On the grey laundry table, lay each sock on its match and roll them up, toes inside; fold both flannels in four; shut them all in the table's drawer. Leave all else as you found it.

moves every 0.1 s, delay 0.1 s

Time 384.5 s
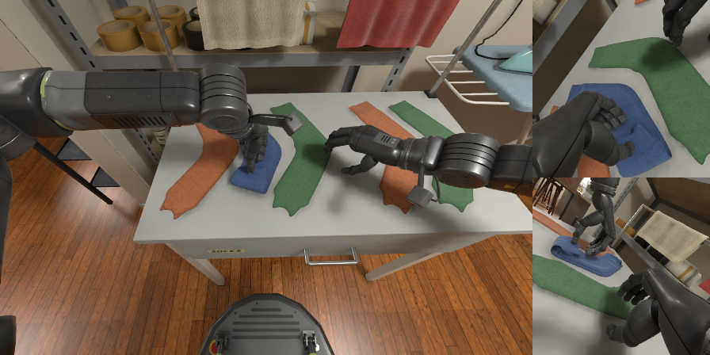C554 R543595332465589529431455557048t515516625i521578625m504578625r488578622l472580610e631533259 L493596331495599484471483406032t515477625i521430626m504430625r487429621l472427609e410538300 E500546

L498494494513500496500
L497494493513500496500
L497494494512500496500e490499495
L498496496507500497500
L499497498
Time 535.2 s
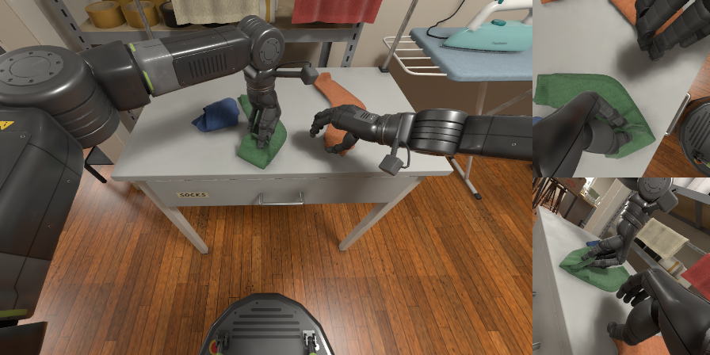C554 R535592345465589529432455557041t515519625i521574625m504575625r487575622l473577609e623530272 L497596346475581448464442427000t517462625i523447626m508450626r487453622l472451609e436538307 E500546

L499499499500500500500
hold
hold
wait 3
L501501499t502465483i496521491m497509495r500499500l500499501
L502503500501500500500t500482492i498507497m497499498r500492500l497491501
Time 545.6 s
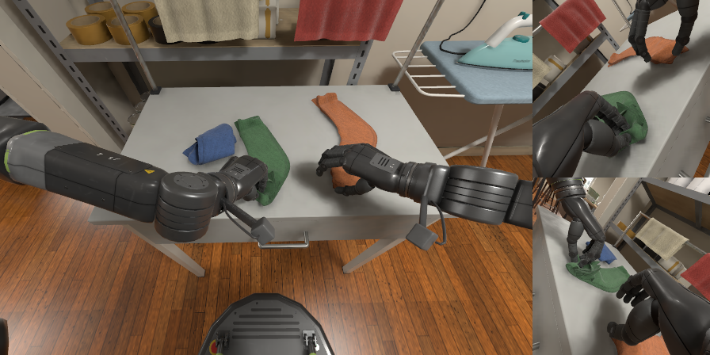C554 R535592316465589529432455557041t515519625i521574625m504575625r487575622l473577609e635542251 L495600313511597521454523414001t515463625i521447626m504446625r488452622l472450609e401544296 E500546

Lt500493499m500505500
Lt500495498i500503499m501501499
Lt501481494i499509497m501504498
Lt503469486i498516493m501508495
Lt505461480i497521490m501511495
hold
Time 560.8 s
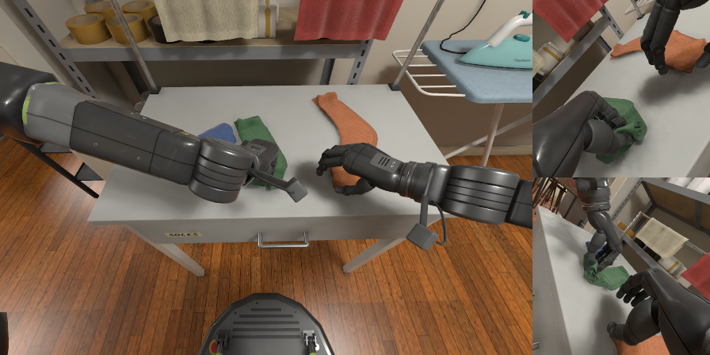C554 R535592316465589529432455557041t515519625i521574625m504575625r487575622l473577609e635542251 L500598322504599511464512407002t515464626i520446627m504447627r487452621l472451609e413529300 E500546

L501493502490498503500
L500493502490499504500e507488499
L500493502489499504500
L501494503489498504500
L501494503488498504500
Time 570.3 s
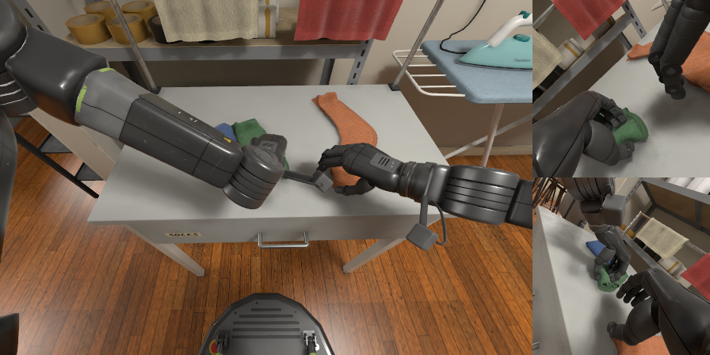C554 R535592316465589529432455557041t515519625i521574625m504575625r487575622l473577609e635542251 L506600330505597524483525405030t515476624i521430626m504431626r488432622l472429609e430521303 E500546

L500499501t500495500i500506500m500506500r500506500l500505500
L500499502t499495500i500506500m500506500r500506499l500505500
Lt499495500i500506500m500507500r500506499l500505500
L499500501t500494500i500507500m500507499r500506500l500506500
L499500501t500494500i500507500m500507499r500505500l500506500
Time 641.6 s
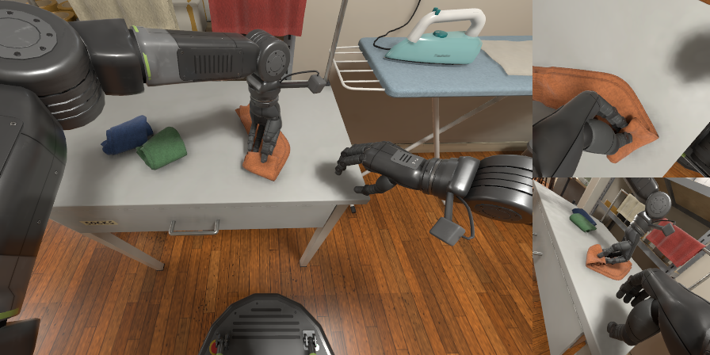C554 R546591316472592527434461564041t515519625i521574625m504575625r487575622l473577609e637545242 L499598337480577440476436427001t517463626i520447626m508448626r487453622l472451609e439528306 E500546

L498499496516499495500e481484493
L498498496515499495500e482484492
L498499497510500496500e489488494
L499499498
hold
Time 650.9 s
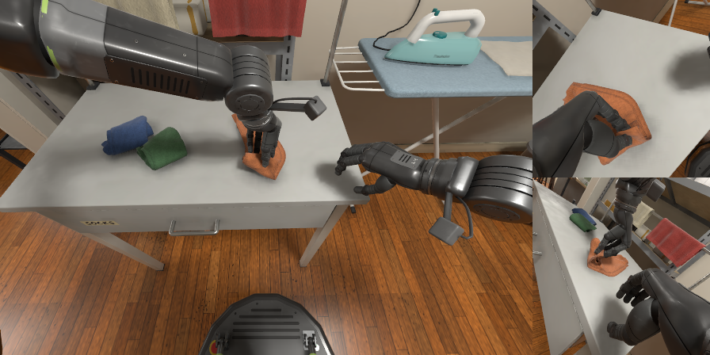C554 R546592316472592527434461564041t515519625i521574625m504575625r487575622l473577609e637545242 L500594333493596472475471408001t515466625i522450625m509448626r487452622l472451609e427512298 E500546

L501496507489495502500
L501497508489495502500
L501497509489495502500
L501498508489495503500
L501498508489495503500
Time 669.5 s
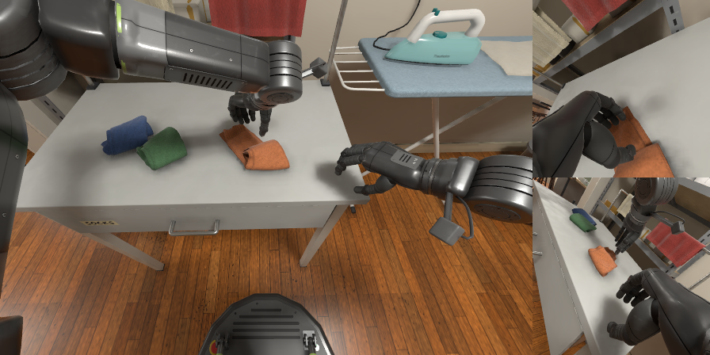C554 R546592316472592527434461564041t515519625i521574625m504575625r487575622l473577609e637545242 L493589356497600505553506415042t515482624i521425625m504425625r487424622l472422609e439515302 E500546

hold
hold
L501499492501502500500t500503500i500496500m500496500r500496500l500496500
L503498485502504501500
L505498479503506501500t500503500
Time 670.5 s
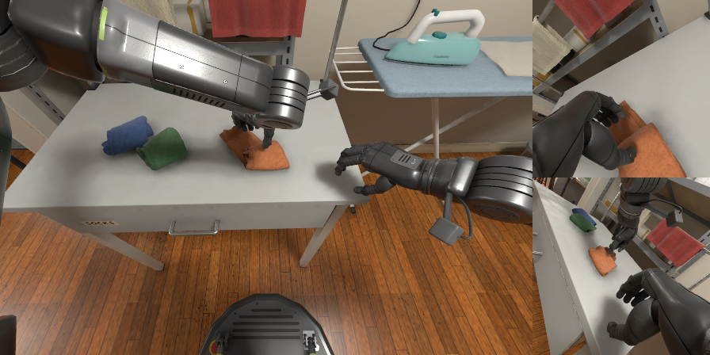C554 R546592316472592527434461564041t515519625i521574625m504575625r487575622l473577609e637545242 L496588346496599512541513410049t515485624i521421625m504421625r487420622l472419609e438512300 E500546

L505499480504510502500
L504499482505511501500
L503499485505511501500e494506502
L502499488504511501500
L501500492504509501500
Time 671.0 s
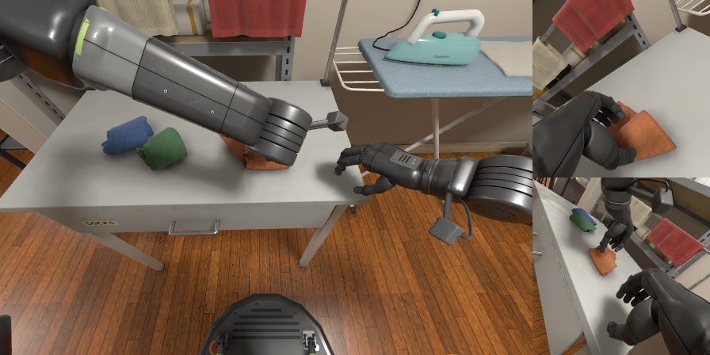C554 R546592316472592527434461564041t515519625i521574625m504575625r487575622l473577609e637545242 L499588337496598521524521405049t515485624i521421625m504421625r487420622l472419609e437510299 E500546

L500501495503508501500
L500506497502505501500
L499513499e498515507
L499520500e500525511
L498523501e500527512
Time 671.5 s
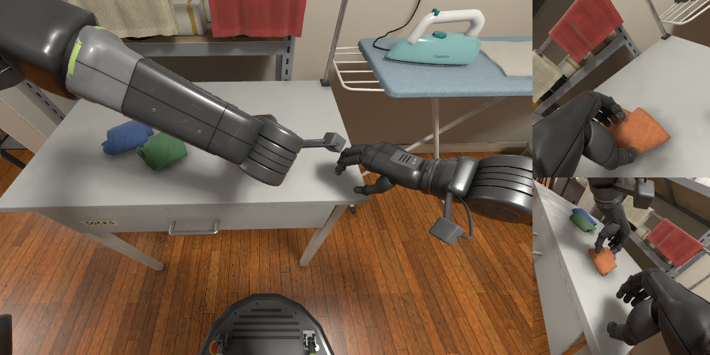C554 R546592316472592527434461564041t515519625i521574625m504575625r487575622l473577609e637545242 L500591335496597525513525404049t515485625i521421625m504421625r487420622l472419609e435513300 E500546

L499522502e499527510
L499519501e497528509
L499511500e497520506
L499504500
hold
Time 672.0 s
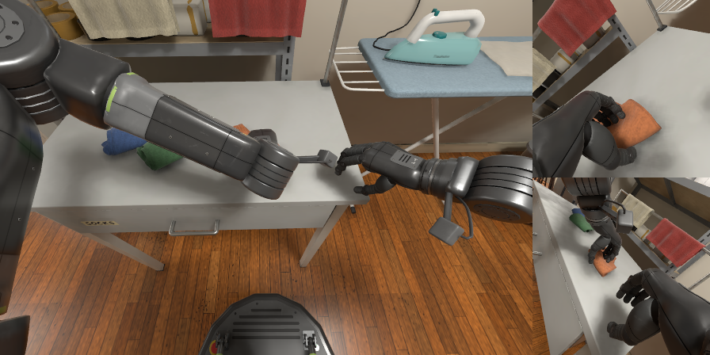C554 R546592316472592527434461564041t515519625i521574625m504575625r487575622l473577609e637545242 L500600336496597525513525404049t515485624i521421625m504421625r487420622l472419609e433525305 E500546

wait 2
Lm500500501
Lt500494500i500505500m500505500r500505500l500505500
L499499501m500505500
L498499502i500505500m500505500r500505500l500505500
L498499502t500496500i500505500m500505500r500505500l500505500
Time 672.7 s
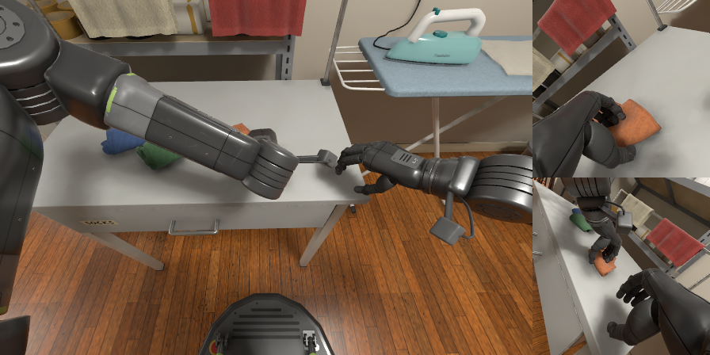C554 R546591316472592527434461564041t515519625i521574625m504575625r487575622l473577609e637545242 L500600336496597525513525404042t515481625i521424625m504424625r487424622l472423609e433525305 E500546

L498499501t500496500i500505500m500505500r500505500l500505500
L499499501t500496500i500505500m500505500r500505500l500505500
L499499502t500495500i500505500m500505500r500505500l500505500
L499499502t500495500i500506500m500505500r500505500l500505500
L499499502t500495500i500506500m500505500r500505500l500505500
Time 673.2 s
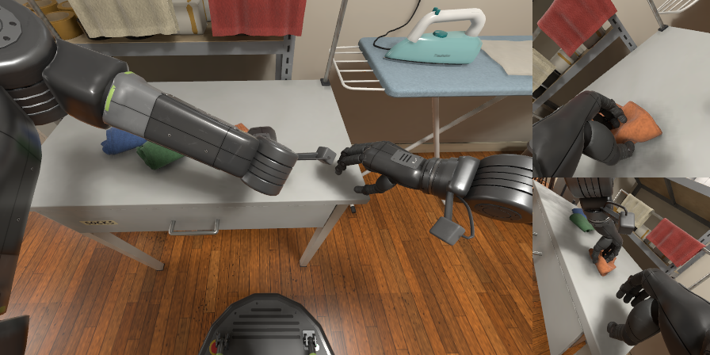C554 R546591316472592527434461564041t515519625i521574625m504575625r487575622l473577609e637545242 L499600337496597525513525404030t515475625i521431626m504431625r487431622l472430609e433525305 E500546

L499499501t500495500i500506500m500505500r500505500l501505500
L499499501t500495500i500506500m500505500r500506500l501505500
L499499501t500495500i500507500m500505500r500506500l500505500
L499499502t500494500i500507500m500505500r500506500l500505500
L499499502t500494499i500508499m500505500r500506499l500505500
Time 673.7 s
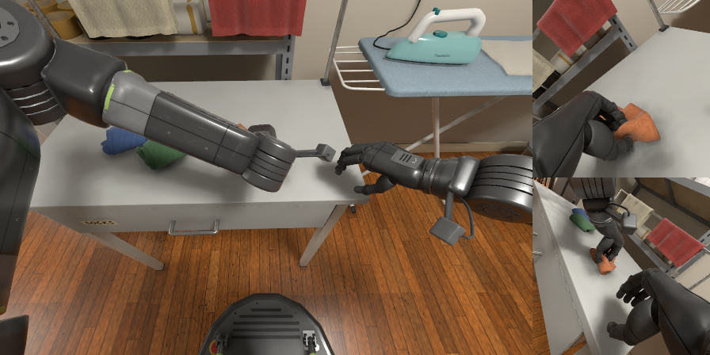C554 R546591316472592527434461564041t515519625i521574625m504575625r487575622l473577609e637545242 L499599339496597525513525404016t515469625i521439626m504438625r487439622l473438609e432525305 E500546

L499499502t500493499i500509499m500506500r500506499l500505500
Lt500493499i500509499m500506500r500506500l500505500
L498499502t500498499i499509498m500506499r500505500l500505500
Li499506498m500507499r500506500l500505500
L498500502i499504499m500507499r500506499l500505500
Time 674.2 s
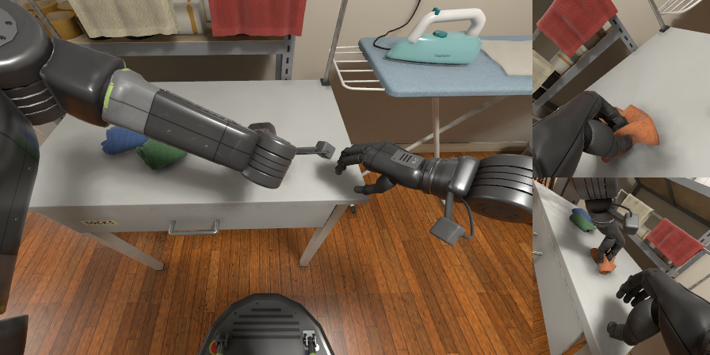C554 R546591316472592527434461564041t515519625i521574625m504575625r487575622l473577609e637545242 L499599340496597525513525404008t515468626i522446627m504444626r487447622l472446609e432525305 E500546

L499500502m500506499
Lt501489497i499506498m501503498
Lt502475492i499513495m501506497
Lt504463485i498519491m501509495
Lt505460482i498521490m501510495
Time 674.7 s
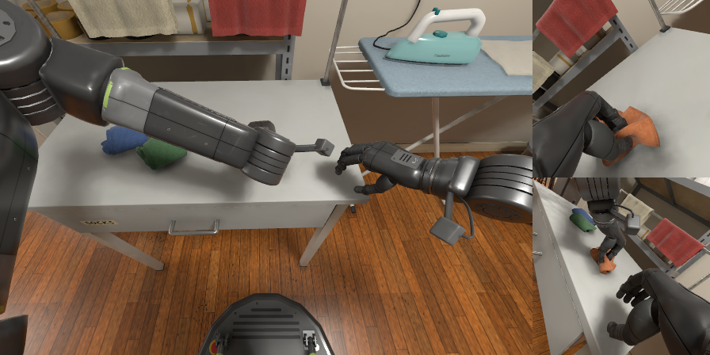C554 R546591316472592527434461564041t515519625i521574625m504575625r487575622l473577609e637545242 L499599341496597525513525404005t515469625i521448626m504449626r487452622l472451609e432525305 E500546

L499500500m501511494
hold
Li497523489m501512494
Lt505462481
hold
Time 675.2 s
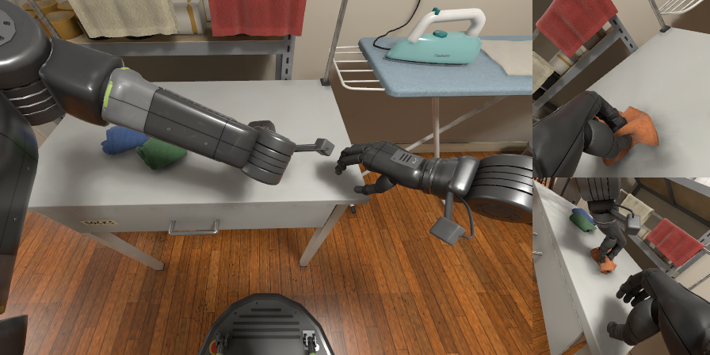C554 R546591316472592527434461564041t515519625i521574625m504575625r487575622l473577609e637545242 L499599341496597525513525404004t516466625i522447626m505448626r487452622l472451609e432525305 E500546

hold
L498499493499500500500
L498498487497499499500
L498498482496499499500
L498497481495499499500e499494498
L498497481495500499500
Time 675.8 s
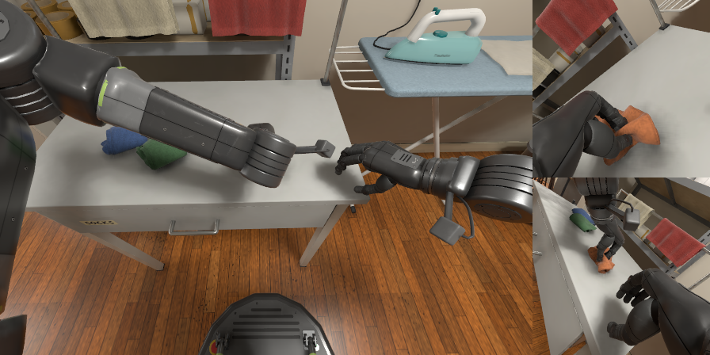C554 R546591316472592527434461564041t515519625i521574625m504575625r487575622l473577609e637545242 L499598337497597522514522404003t516466625i523447626m507448626r487452622l472451609e431525304 E500546

L498496482495499499500
L498497484494499499500
L498495487494499499500
L498495491493499499500
L497495494492498499500
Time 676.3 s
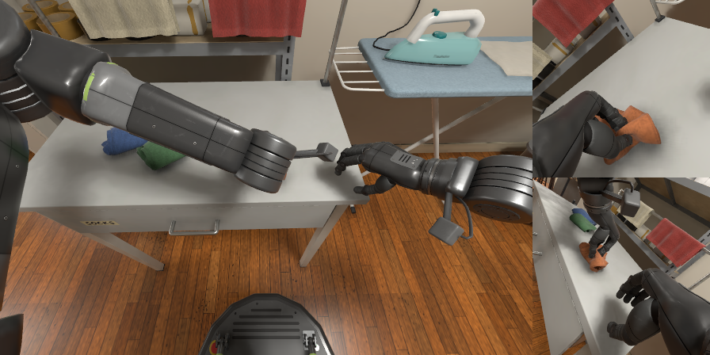C554 R546592316472592527434461564041t515519625i521574625m504575625r487575622l473577609e637545242 L498597329498599513516514402003t516466625i523447626m507448626r487452622l472451609e430523304 E500546

L497495497491498498500
L497495498490498498500
L498494498490498498500
L498494498490497498500
L498494498490497498500
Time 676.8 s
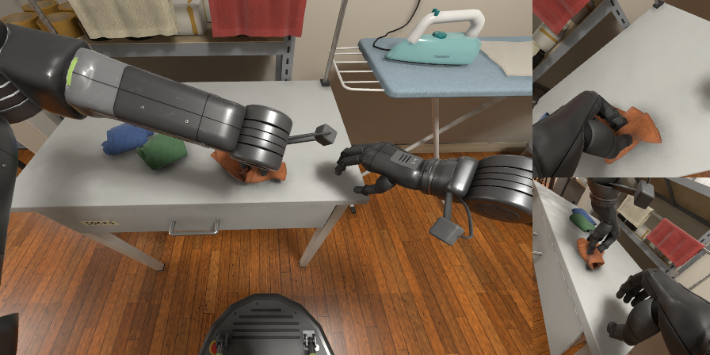C554 R546592316472592527434461564041t515519625i521574625m504575625r487575622l473577609e637545242 L498596327501600499519498402003t516466625i523447626m507448626r487452622l472451609e426523303 E500546

L497495499489497498500
L497495500489497498500
L497496501490496497500e495501499
L496496501490495497500
L496496502491494496500
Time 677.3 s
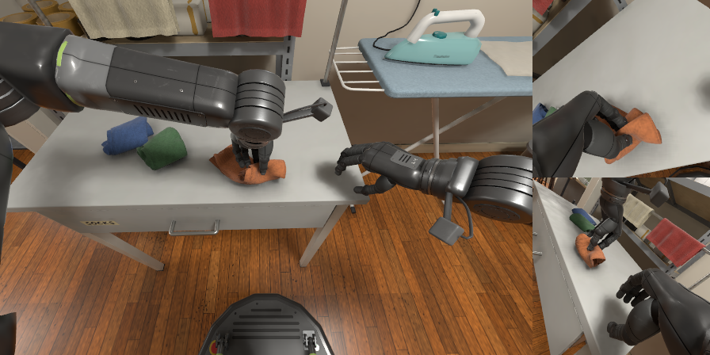C554 R546592316472592527434461564041t515519625i521574625m504575625r487575622l473577609e637545242 L497594326505598482524481405003t516466625i522448626m507448626r487452622l472451609e423524302 E500546

L496496504491494496500
L495496505491494496500
L494496507490494496500
L494496507490494496500
L494497507491493497500
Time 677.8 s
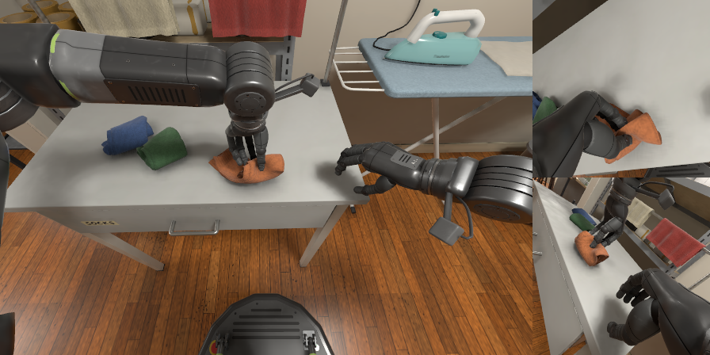C554 R546592316472592527434461564041t515519625i521574625m504575625r487575622l473577609e637545242 L496592328513594468531465412003t516466625i522448626m507448626r487452622l472451609e420526302 E500546

L494497508491493497500
L494497508491493497500
L494498509491494496500
L494499508491494496500
L493499508491494496500
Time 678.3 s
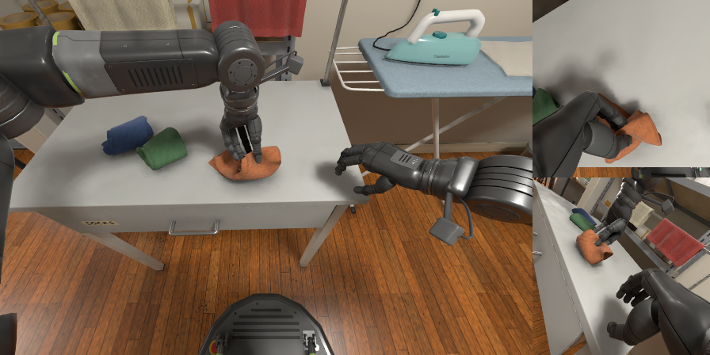C554 R546592316472592527434461564041t515519625i521574625m504575625r487575622l473577609e637545242 L493591332523587456538450422003t516466625i522448626m507448626r487452622l472451609e419530302 E500546

L493499508492494496500
L494499507493493496500
L494500507494492497500
L493501507495492497500
L492503507496492497500
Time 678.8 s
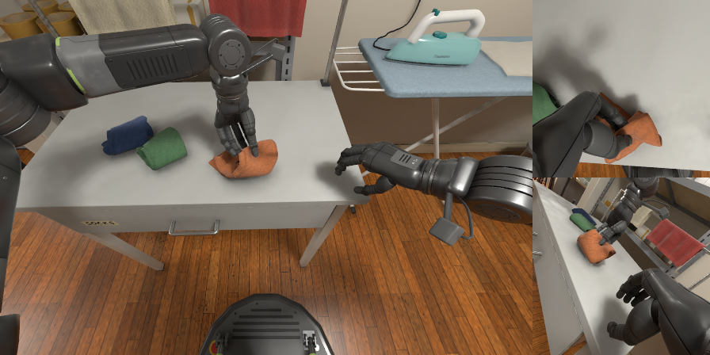C554 R546592316472592527434461564041t515519625i521574625m504575625r487575622l473577609e637545242 L491590336533579448542438434003t516466625i522448626m507448626r487452622l472451609e417533302 E500546

L492503507496492496500
L493503507496493496500
L494503507496493497500e498503500
L494503506496494497500
L494503506496494497500
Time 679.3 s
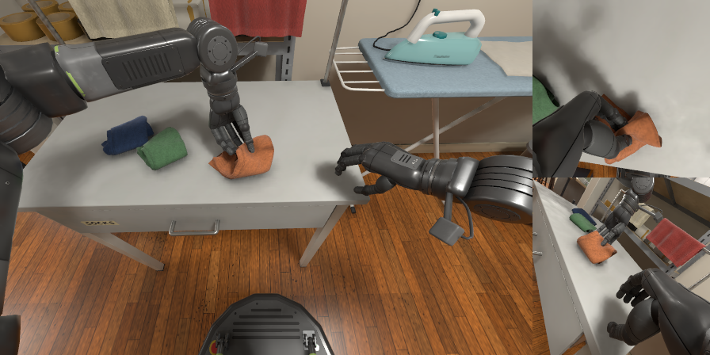C554 R546592316472592527434461564041t515519625i521574625m504575625r487575622l473577609e638545242 L489592339544573448546431444003t515466625i522448626m507448626r487452622l472451609e415536302 E500546

L494505505496494497500
L494506505496495497500
L494507504497496497500
L495507504498497497500
L497506502498498498500
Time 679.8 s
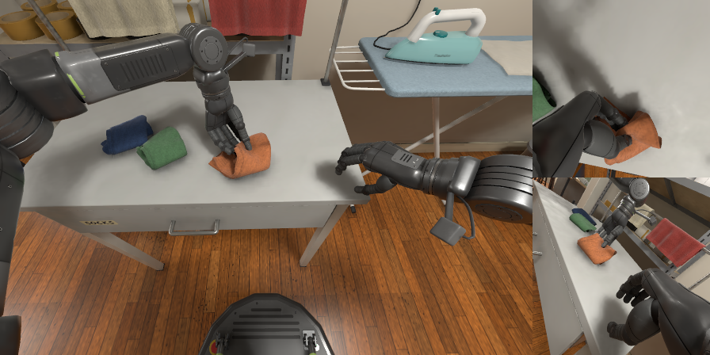C554 R546591316472592527434461564041t515519625i521574625m504575625r487575622l473577609e638545242 L486594342552567447548426452003t515466625i522448626m507448626r487452622l472451609e414539302 E500546

L498502500499499499500
L499499499
hold
hold
hold
hold
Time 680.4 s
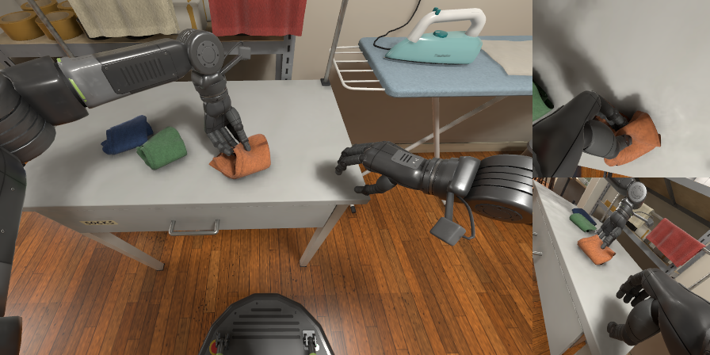C554 R546591316472592527434461564041t515519625i521574625m504575625r487575622l473577609e638545242 L486596343554566447547424454003t515466625i522448626m507448626r487452622l472451609e413540302 E500546

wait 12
L498496498500498500500
L495493497501497501500
L493490495502495502500
L491489494502495502500
L490491494502494502500
L489493494502493502500
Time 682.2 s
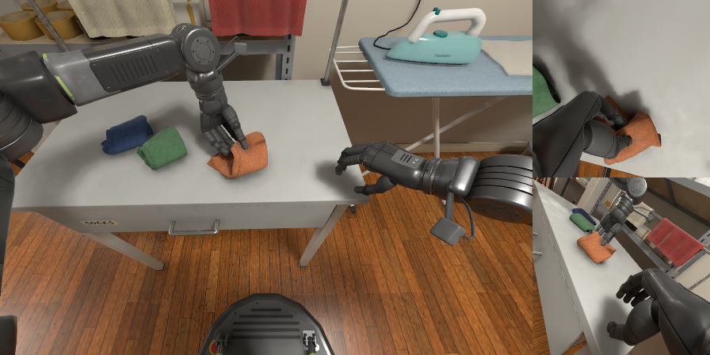C554 R546591316472592527434461564041t515519625i521574625m504575625r487575622l473577609e638545242 L484593342556568452551426456003t515466625i522448626m507448626r487452622l472451609e411538300 E500546

L488496493502493502500
L488497491501493502500
L486499491501492502500
L485499491501492502500
L484500494501492502500e487495491
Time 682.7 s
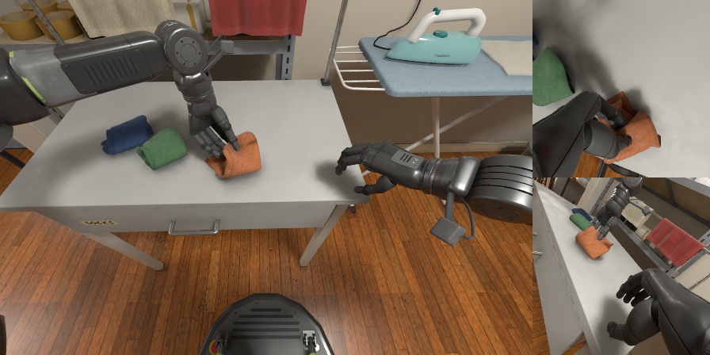C554 R546591316472592527434461564041t515519625i521574625m504575625r487575622l473577609e638545242 L479592339558571460559430460003t515466625i522448626m507448626r487452622l472451609e404536297 E500546

L484500496500493501500
L484503498499493499500
L484507499498493498500
L486509501498495496500t505462482
L488508503498498495500
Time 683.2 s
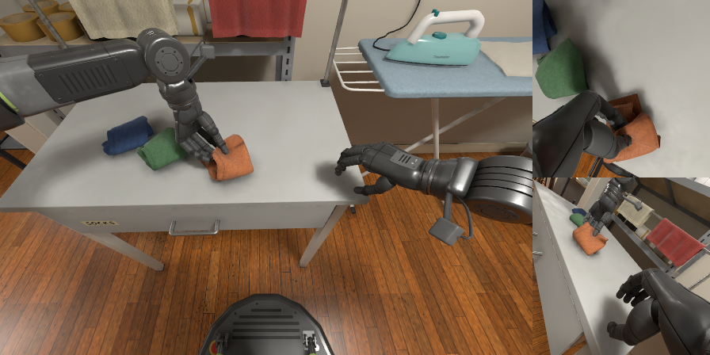C554 R546592316472592527434461564041t515519625i521574625m504575625r487575622l473577609e638545242 L472594338562571468564430468003t515466625i523448626m507448626r487452622l472451609e398536293 E500546

L490507504498500495500
L492506505498500496500
hold
L498501501
hold
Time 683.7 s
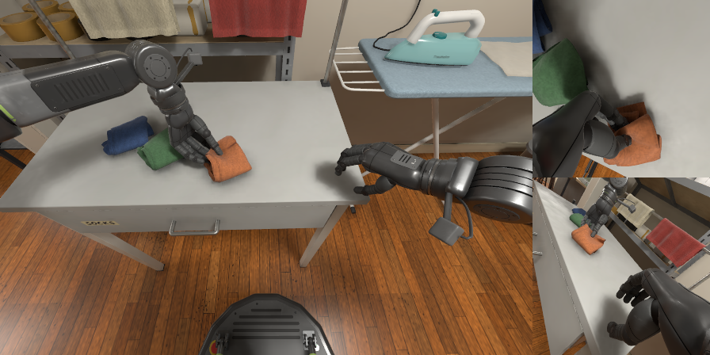C554 R546592316472592527434461564041t515519625i521574625m504575625r487575622l473577609e638545242 L468597340568566467559425471003t514466625i522448626m507448626r487452622l472451609e395540291 E500546

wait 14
L500496499
L499494500t504472488i497514494m498506496r500495501l499494501
L498493500502500504500t502494496i499495499m498491499r499483502l498485501
L497495501505500509500t501512499i499480499m498483500r499477500l500474500
L497495501506500512500t501517500i500481500m499480500r500482500l501480499
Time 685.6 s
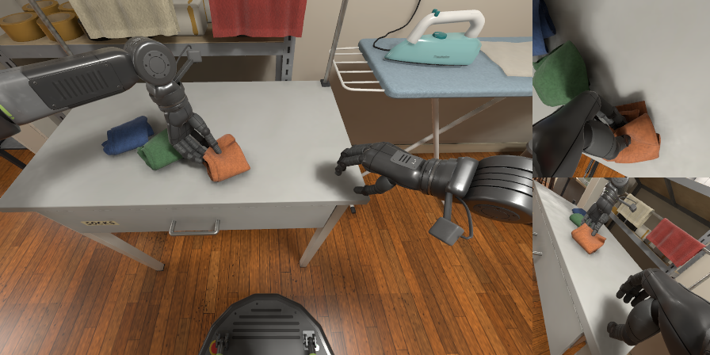C554 R546592316472592527434461564041t515519625i521574625m504575625r487575622l473577609e638545242 L467596340566568468562427470007t514465623i521443626m505442626r486441623l470441610e395539291 E500546

L496496501507500512500t500518501i500482499m499485499r502492498
L496496500506500512500t500507500i500493499m500494499r501495499l501496499
L497497500506500512500t500501500i500499499e510485504
L498497500506500513500i500501500
L498498501507500513500r500499500
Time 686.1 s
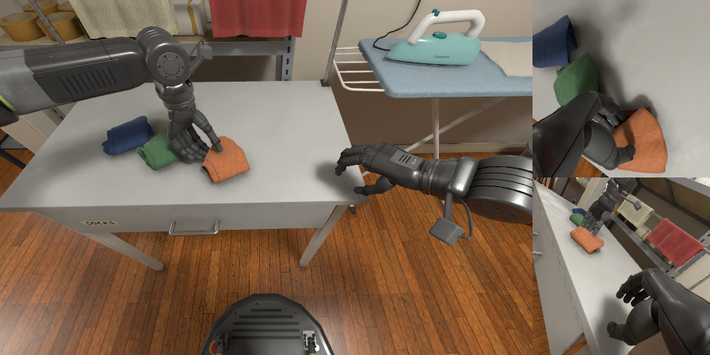C554 R546592316472592527434461564041t515519625i521574625m504575625r487575622l473577609e638545242 L465595341550583475575444464041t515481624i521425625m504425625r487426622l472424609e399534293 E500546

L497498501507500512500
L497499500506500512500
L497499500506500512500
L498499500506500513500
L499496500506500513500
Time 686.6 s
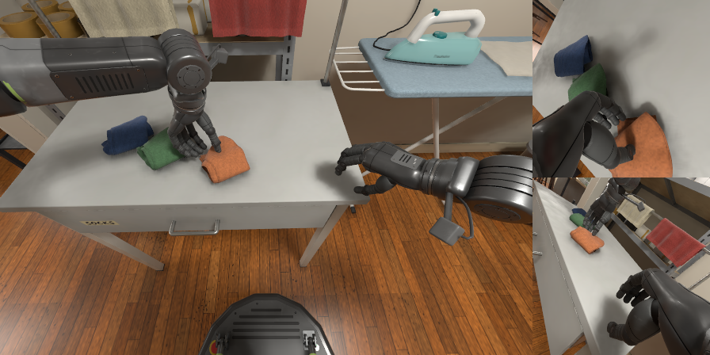C554 R546592316472592527434461564041t515519625i521574625m504575625r487575622l473577609e638545242 L463595342531594485584465459041t515481624i521425625m504425625r487425622l472424609e404528295 E500546

L500492499506500512500
L501490498506500512500
L501490498507500512500
L501489499507500512500
L501489499506500512500
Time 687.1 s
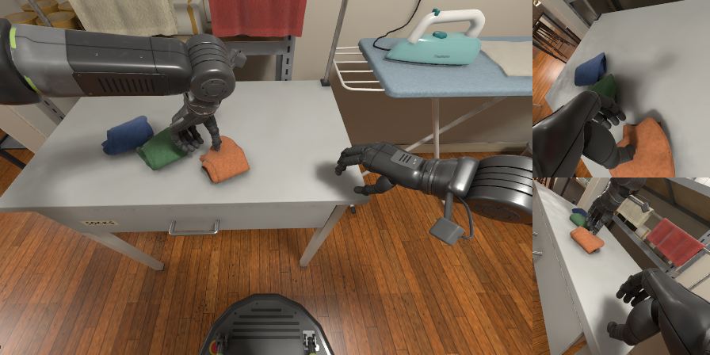C554 R546592316472592527434461564041t515519625i521574625m504575625r487575622l473577609e638545242 L463592342511599495589488456041t515481624i521425625m504425625r487425622l472424609e412524298 E500546

L501488499506500513500
L501489498506500512500e520486502
L500492498504500508500e512491501
Le506495500
hold
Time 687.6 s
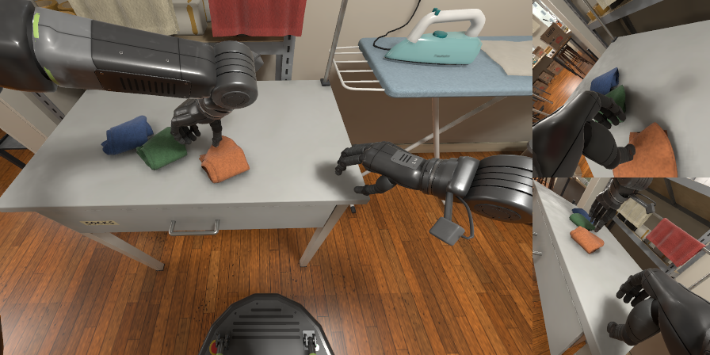C554 R546592316472592527434461564041t515519625i521574625m504575625r487575622l473577609e637545242 L463587342494600503590507456041t515481624i521425625m504425625r487425622l472424609e420518299 E500546

hold
hold
hold
L491499501500502499500
L483499503500504499500
L474500504499505499500
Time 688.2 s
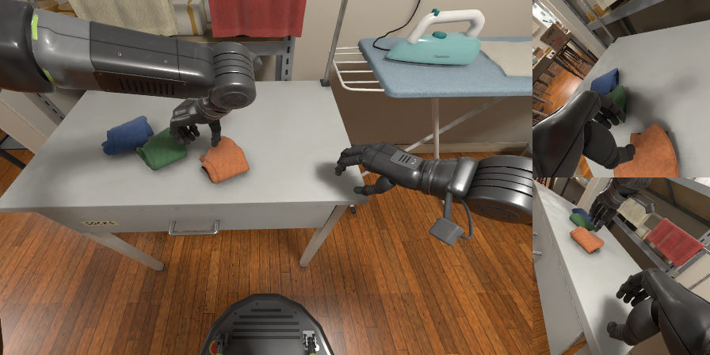C554 R546592316472592527434461564041t515519625i521574625m504575625r487575622l473577609e637545242 L461588343494600503589507455041t515481624i521425625m504425625r487425622l472424609e419518299 E500546

L472500505499506499500
L471500505499507498500
L470499506499508498500
L470500505499509498500
L471500505499509499500e475500484
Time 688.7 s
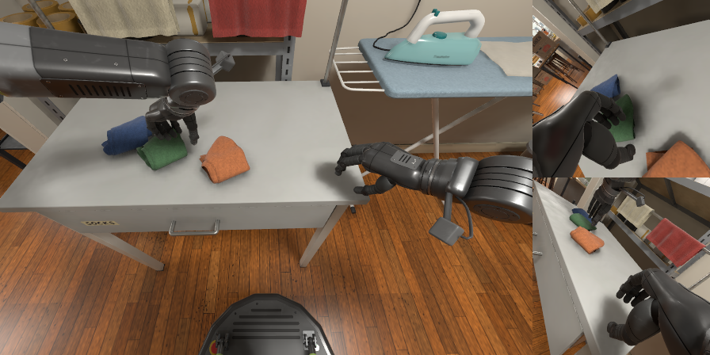C554 R546592316472592527434461564041t515519625i521574625m504575625r487575622l473577609e638545242 L448588346497600502584503445041t515481624i521425625m504425625r487425622l472424609e406520293 E500546

L474501505499509498500
L477501505499509498500
L480502505499508498500
L483503504500507499500
L487508503500505499500
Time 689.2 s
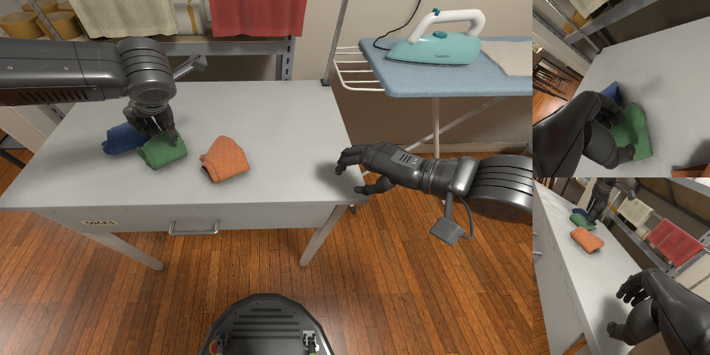C554 R546591316472592527434461564041t515519625i521574625m504575625r487575622l473577609e638545242 L437589348500600500575500434041t515481624i521425625m504425625r487425622l472424609e395521286 E500546

L489514502500504500500
L492518502500503500500
L494517501
L497510500
hold
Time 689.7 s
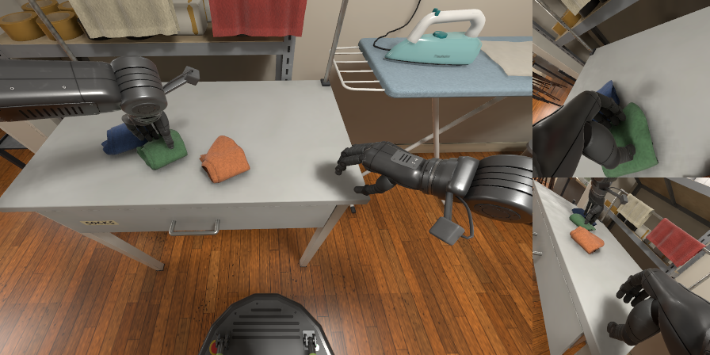C554 R546592316472592527434461564041t515519625i521574625m504575625r487575622l473577609e638545242 L433596349500600500571500430041t515481624i521425625m504425625r487425622l472424609e391525284 E500546

hold
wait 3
L504500501500501500500
L510500503500502500500
L514499505500503500500
L515499506500503500500e511496508
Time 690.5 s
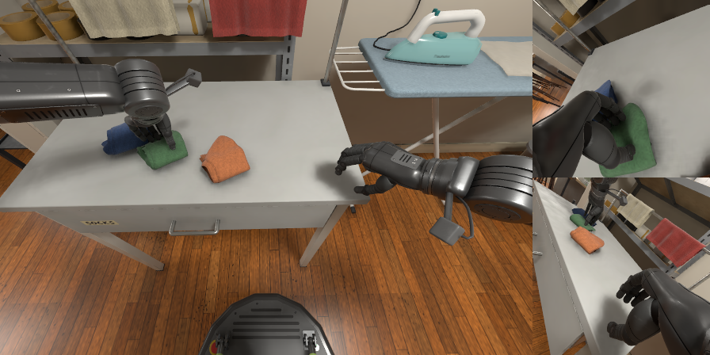C554 R546591316472592527434461564041t515519625i521574625m504575625r487575622l473577609e638545242 L435597350500600500570500429040t515481624i521425625m504425625r487425622l472424609e392526285 E500546

L513499508500503500500
L510499510501503500500
L507499513500504500500
L505499517500504500500
L504499520500504500500
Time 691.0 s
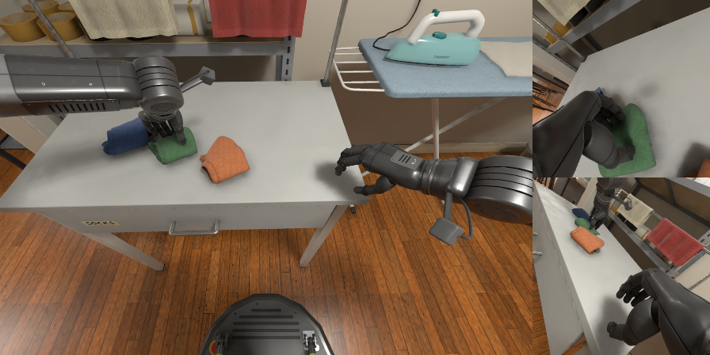C554 R546592316472592527434461564041t515519625i521574625m504575625r487575622l473577609e638545242 L440597355500600500566500425040t515481624i521425625m504425625r487425622l472424609e397526289 E500546

L504499522501503500500
L502499523501504499500
L501499524500504499500e511502508
L498499524500504500500
L497498524501504500500
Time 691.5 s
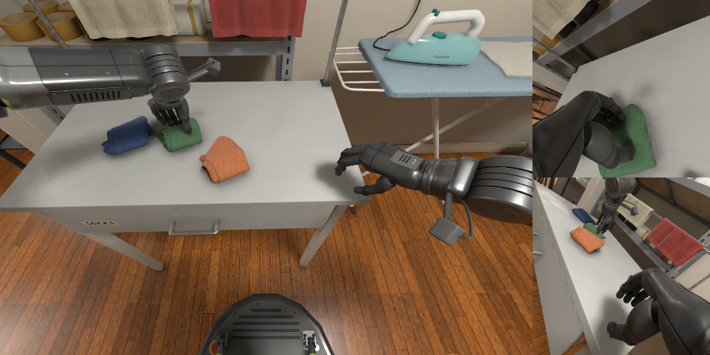C554 R546592316472592527434461564041t515519625i521574625m504575625r487575622l473577609e638545242 L442597366500600499561499421040t515481624i521425625m504425625r487425622l472424609e401527293 E500546

L495499524501504500500
L493499524501504500500
L492500523500504500500
L492499522500504500500
L492499522501504500500
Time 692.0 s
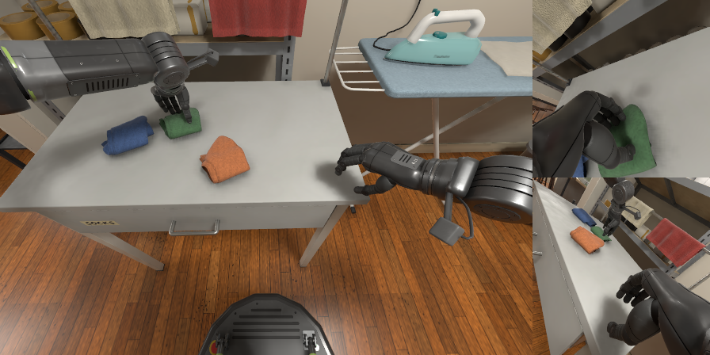C554 R546592316472592527434461564041t515519625i521574625m504575625r487575622l473577609e638545242 L440597378500600499556500417040t515481624i521425625m504425625r487425622l472424609e405530296 E500546

L492498521501504500500
L492499520501503500500e510503506
L491499518500503500500
L490499517
L489498516501502500500
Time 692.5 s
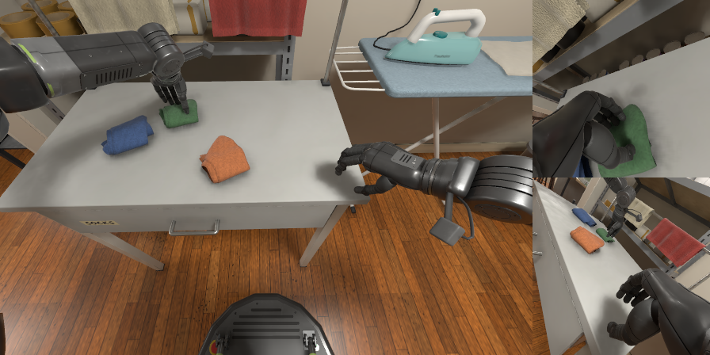C554 R546591316472592527434461564041t515519625i521574625m504575625r487575622l473577609e638545242 L436596388500600499551500414040t515481624i521425625m504425625r487425622l472424609e409532298 E500546

L489499514501502500500
L490499513
L491500511500502500500
L492499510
hold
